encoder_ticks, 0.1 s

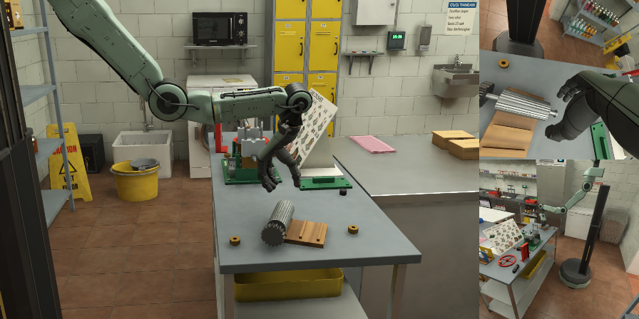R joints 0 33 63 14 -105 -139, 649 24 969, 32 -17 -93, -71 61 -35, 74, tips 19 10 149, 27 103 150, 5 103 150, -17 103 145. Torso joints 838. Base. Camera 394 -1122 1460, 10 94 -33, 99 -11 0
2045,2422,2762,2208,850,468,74,19,10,149,27,103,150,5,103,150,-17,103,145,838,0,0,2048

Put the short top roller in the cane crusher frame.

2058,2412,2777,2169,805,359,74,20,10,149,27,103,150,5,104,150,-17,103,145,838,0,0,2048
